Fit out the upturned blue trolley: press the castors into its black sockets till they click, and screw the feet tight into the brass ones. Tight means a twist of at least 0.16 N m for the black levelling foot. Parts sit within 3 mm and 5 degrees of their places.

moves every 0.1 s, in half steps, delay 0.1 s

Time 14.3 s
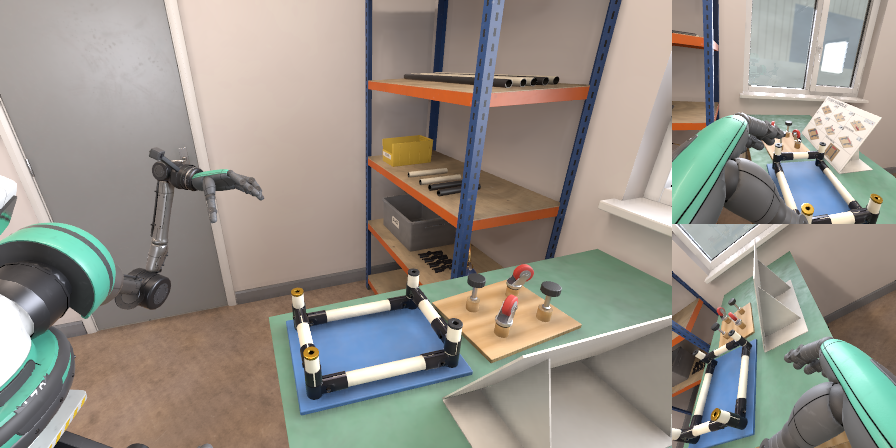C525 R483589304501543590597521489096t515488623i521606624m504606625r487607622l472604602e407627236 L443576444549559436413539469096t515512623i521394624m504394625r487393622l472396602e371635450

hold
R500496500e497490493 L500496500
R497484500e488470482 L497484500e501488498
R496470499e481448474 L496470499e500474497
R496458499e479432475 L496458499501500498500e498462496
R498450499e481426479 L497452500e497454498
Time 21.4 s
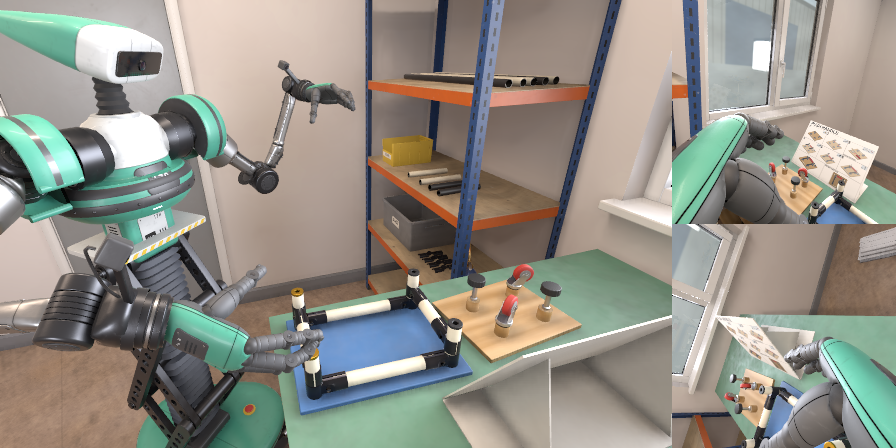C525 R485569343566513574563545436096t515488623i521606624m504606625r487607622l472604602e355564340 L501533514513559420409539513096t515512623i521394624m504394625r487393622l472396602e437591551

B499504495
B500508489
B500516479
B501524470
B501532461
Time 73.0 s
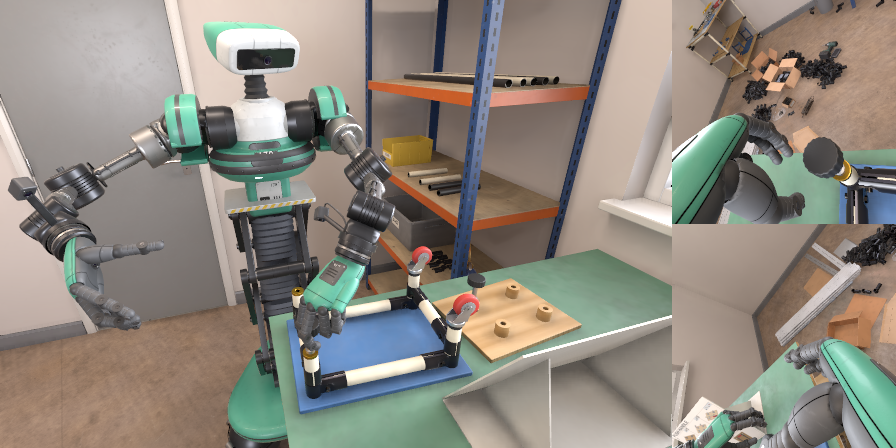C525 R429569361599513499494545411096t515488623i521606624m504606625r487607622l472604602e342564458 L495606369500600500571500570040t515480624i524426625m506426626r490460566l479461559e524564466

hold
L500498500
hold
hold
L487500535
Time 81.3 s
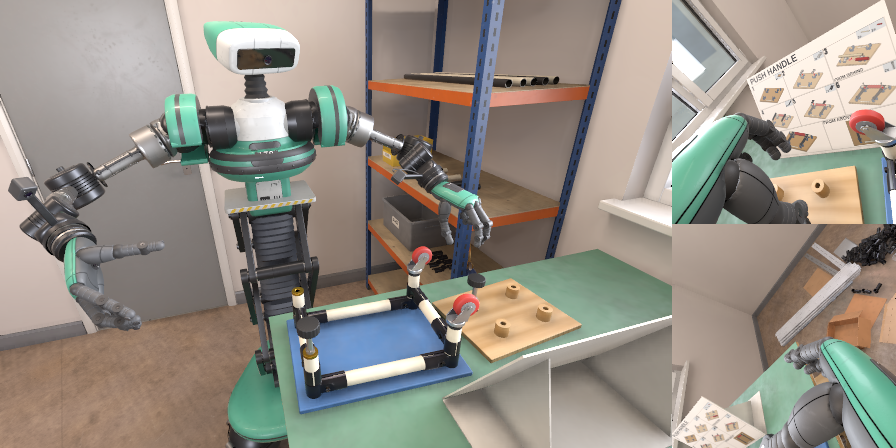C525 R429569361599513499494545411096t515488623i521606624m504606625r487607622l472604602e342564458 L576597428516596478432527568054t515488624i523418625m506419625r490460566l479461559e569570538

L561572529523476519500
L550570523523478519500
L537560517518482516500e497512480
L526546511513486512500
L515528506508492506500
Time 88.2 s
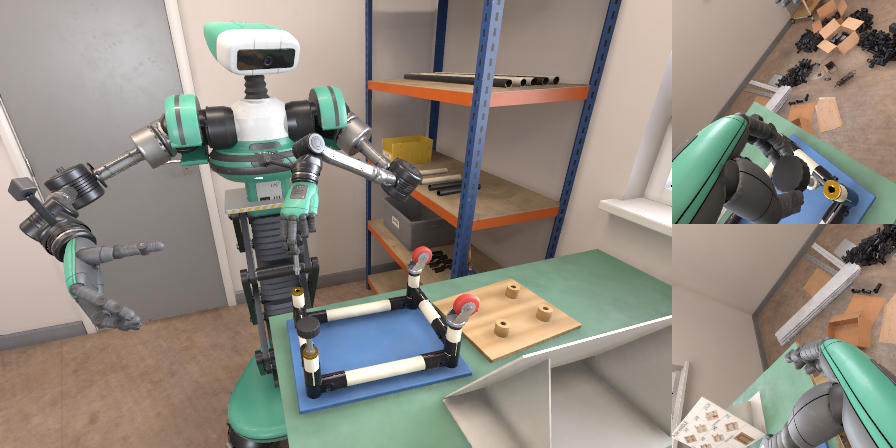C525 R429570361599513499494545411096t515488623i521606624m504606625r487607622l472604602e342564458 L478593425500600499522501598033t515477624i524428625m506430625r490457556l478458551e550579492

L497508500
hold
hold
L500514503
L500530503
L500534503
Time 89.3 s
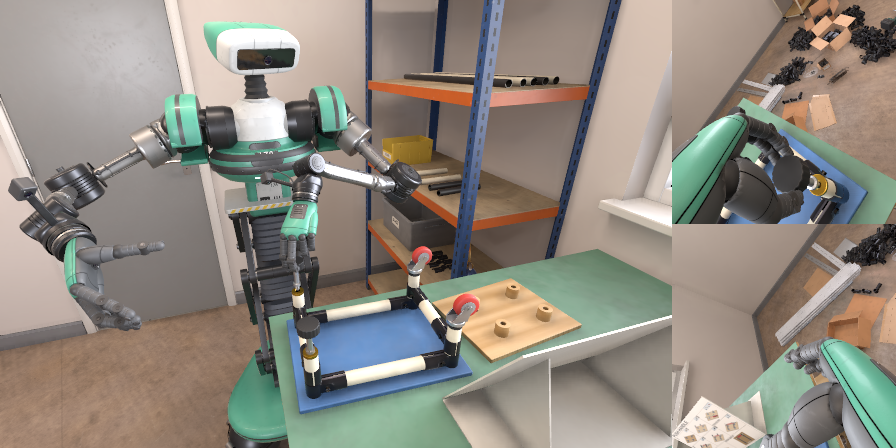C525 R429570361599513499494545411096t515488623i521606624m504606625r487607622l472604602e342564458 L477604425500600500523500597033t515477624i524428625m506430625r490457556l478458551e550582496

L502508501500544500500
L502502501500582500500
L502500501500604500500
L502500501500610500500
L503500502502610501500
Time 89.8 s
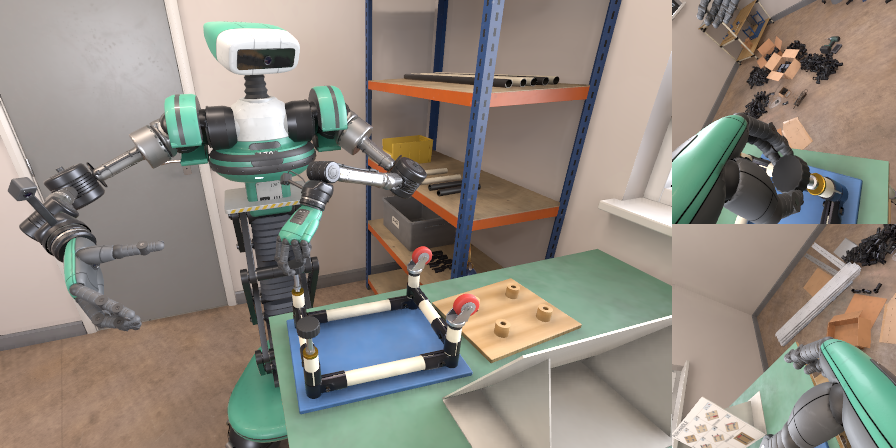C525 R429570361599513499494545411096t515488623i521606624m504606625r487607622l472604602e342564458 L477605425501600500566500575033t515477624i523428625m506429625r490457556l478458551e554578498

L503498502502610501500
L503498502500610500500
L503498502500604500500
L503494502500568500500
L503490502m500514495
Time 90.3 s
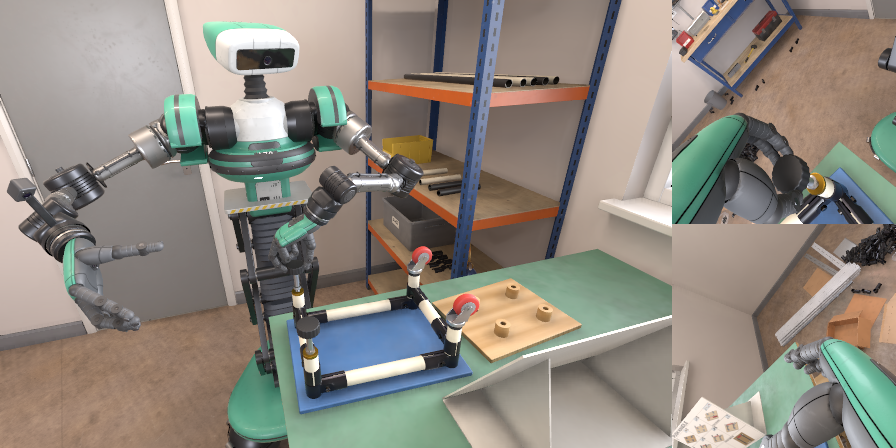C525 R429570361599513499494545411096t515488623i521606624m504606625r487607622l472604602e342564458 L477606425500600499599500489033t515477624i523428625m506429625r490457556l478458551e548574486

L505486504
L505484504
L503484502
hold
hold
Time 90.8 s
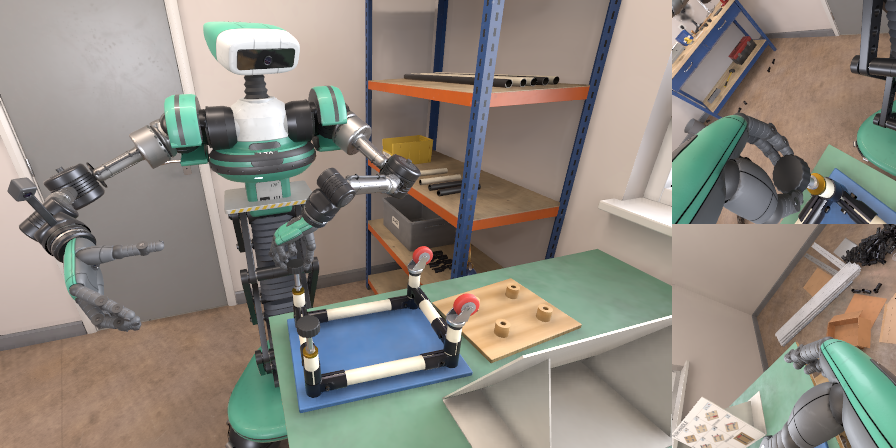C525 R429570361599513499494545411096t515488623i521606624m504606625r487607622l472604602e342564458 L477605425500600500597500477033t515477624i524428625m506429625r490457556l478458551e546573484

Lt502481495i499512498m500510497
Lt500493499i499504499m500504499
L500488497500500500500t500501500i500499500m500499500
L499490494t500502500
L497496480t500502500i500499500m500498500
L493498465t500502500i500498500m500498500
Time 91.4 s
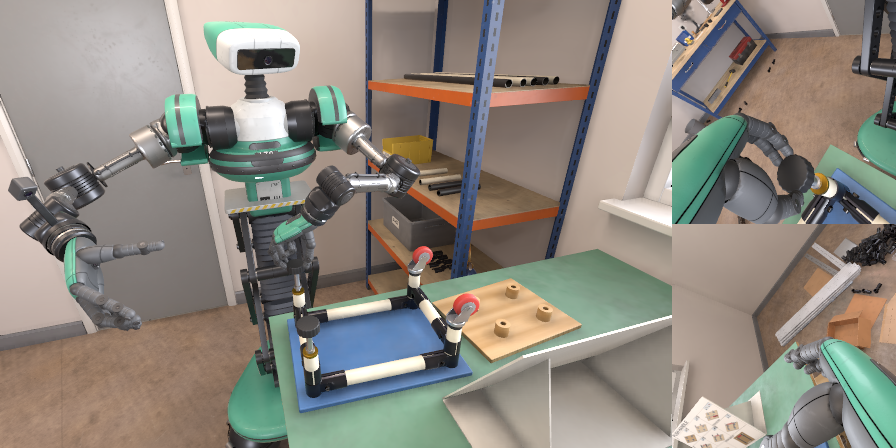C525 R429569361599513499494545411096t515488623i521606624m504606625r487607622l472604602e342564458 L477604424500600500597500477037t515478624i524425626m506428625r490457556l478458551e546573483

L488500455t500502500
L488500455t500502500r500501501l500500501
L492500470i500501500r500502504l500502504
Li500502500r500501503l500501503
Lr500502506l501502505
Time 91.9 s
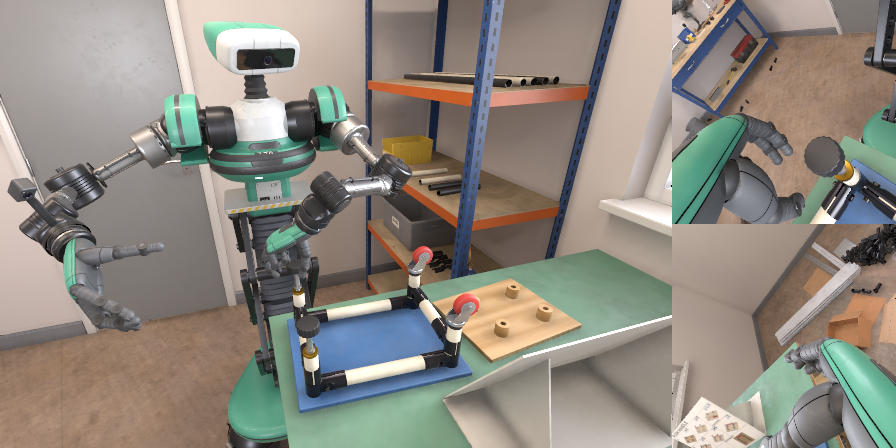C525 R429570361599513499494545411096t515488623i521606624m504606625r487607622l472604602e342564458 L475604415500600501597500477040t515481624i524424626m506426625r490458558l478459553e539570476

Lr500501504l501500503
Lr500500504l500500503
Lr500500502l500500502
L513500519r500500502
L537500554r500500502l501500501
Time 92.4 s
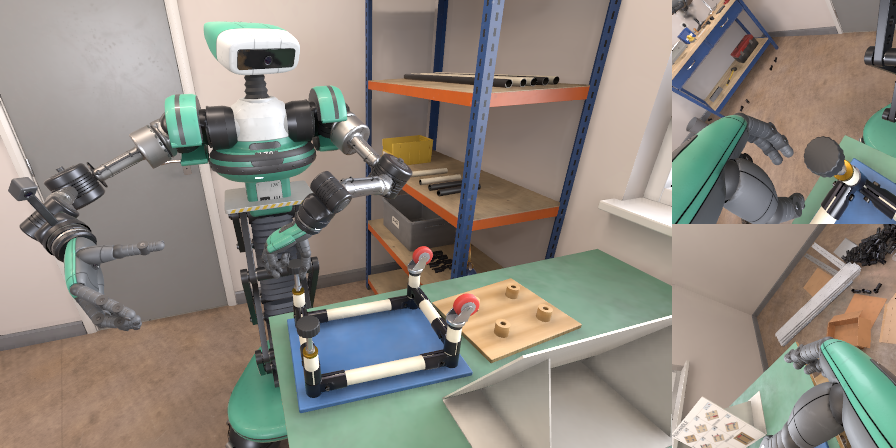C525 R429570361599513499494545411096t515488623i521606624m504606625r487607622l472604602e342564458 L475604415500600500597500477040t515481624i524426626m506426625r490459564l478460558e539570476

L540500585r500500502l501500501
L520500603
L491502570i500509499r500501501
L462500495m501506498l500501501
L458498425i500501500m500501500e444484437
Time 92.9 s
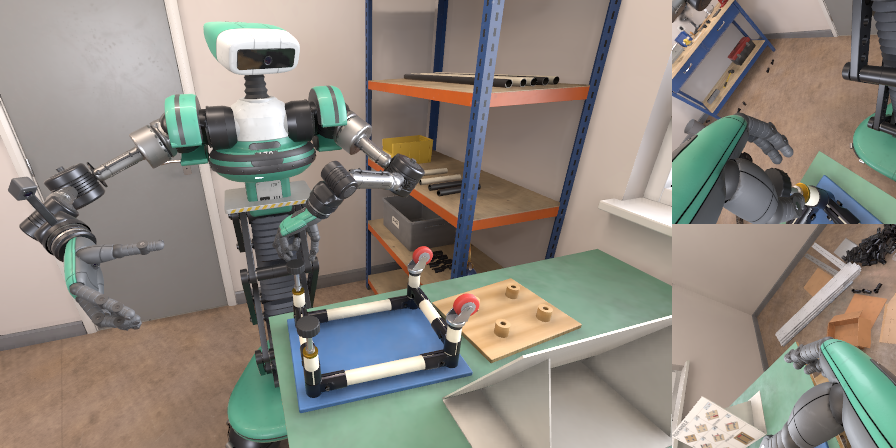C525 R429569362599513499494545411096t515488623i521606624m504606625r487607622l472604602e342564458 L478604433500600499597500477040t515481624i524426625m506425625r490460566l479460559e550575489

L480500394i500499500e440472432
L511500429
L540500509t499497500
L545498574t500499500
L522500607
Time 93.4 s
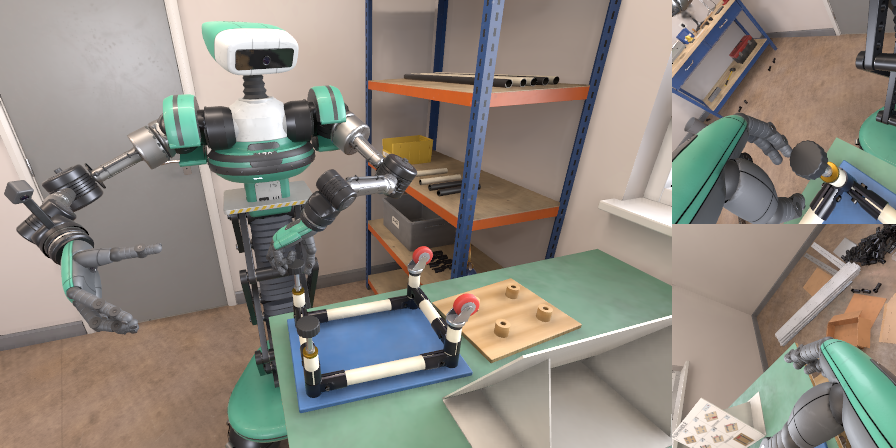C525 R428570360599513499494546411096t515488623i521606624m504606625r487607622l472604602e342564458 L479604421500600500597500477043t515481624i523421626m506426626r490460566l479461560e543572480

L492502573i501509500
L462502495i500503500m501506499
L456500424
L478500393
L511500429
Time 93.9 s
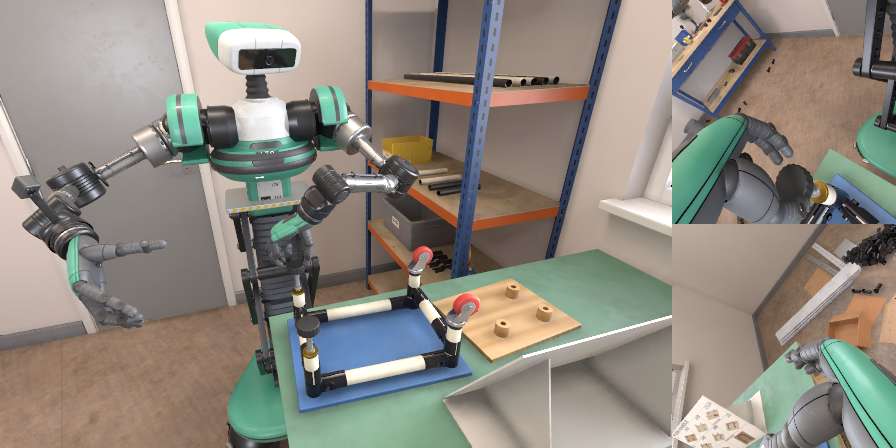C525 R430569362599513499494545411096t515488623i521606624m504606625r487607622l472604602e343564458 L475604424500600500597500477044t518485625i524426625m506426626r490460566l479461560e545574483

L543500509
L547498575m500499500e564508558
L522498607
L492500573i501509499
L462502495m501507499
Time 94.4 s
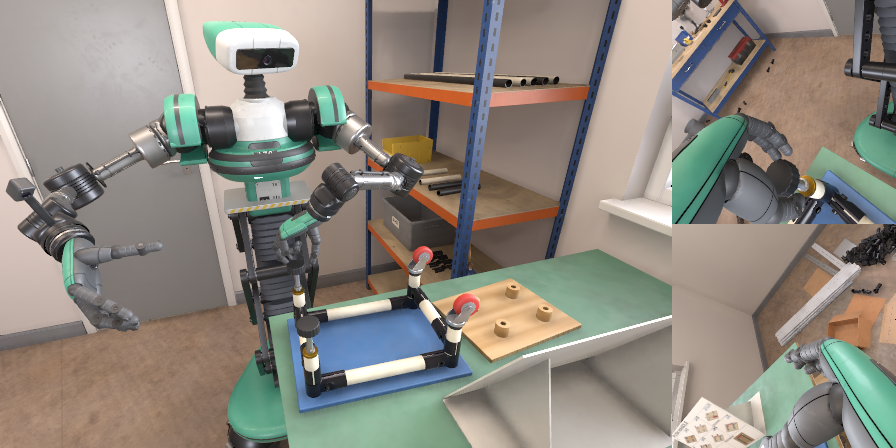C525 R429569361599513499494545411096t515488623i521606624m504606625r487607622l472604602e342564458 L480604432500600500597500477042t515481624i524425625m506423626r490460566l479461560e549573487

L457500427m500502499
L480500394i500499500
L510500431
L540500509
L545498574
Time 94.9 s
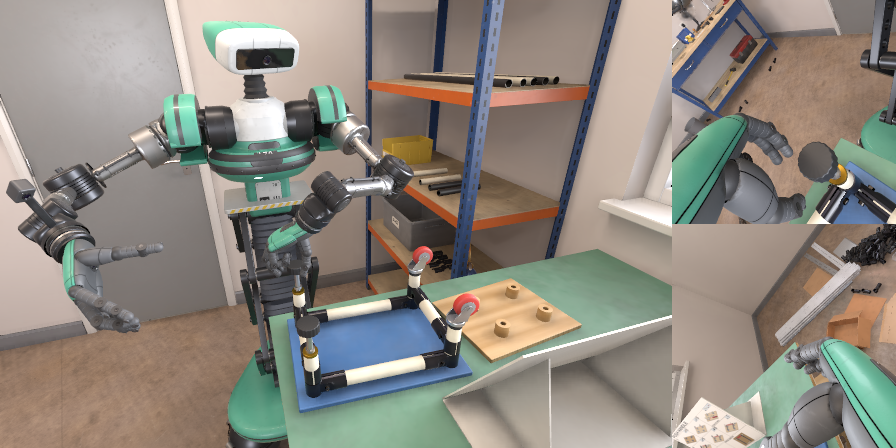C525 R429570360599513499494546411096t515488623i521606624m504606625r487607622l472604602e343564458 L476605417500600501597500477040t515481624i524426625m506426625r490460566l479461560e540571478

L523498605
L492502573i501509500m500501500
L462502495m501506500e479498478
L456500424i500501500m500501500
L480500394
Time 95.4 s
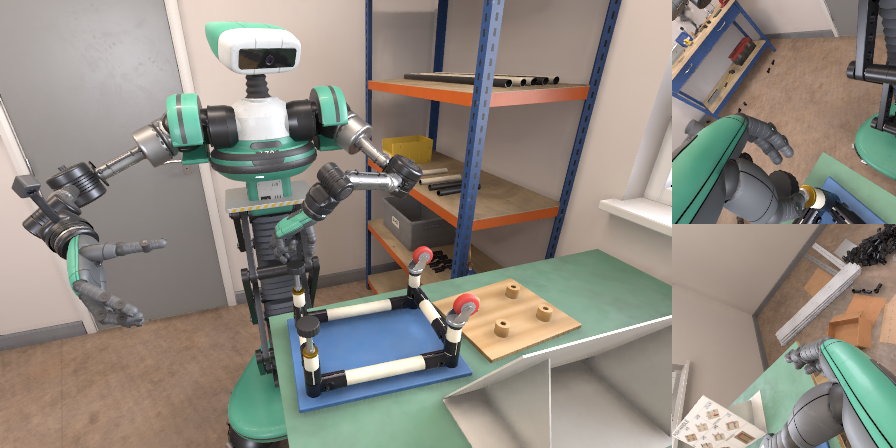C525 R430569362599513499494545411096t515488623i521606624m504606625r487607622l472604602e343564458 L475604426500600500597500477044t519485625i524427626m506426625r490460566l479461560e545573483

L510500431
L542500510
L547500575
L522500607
L492502573i501509499
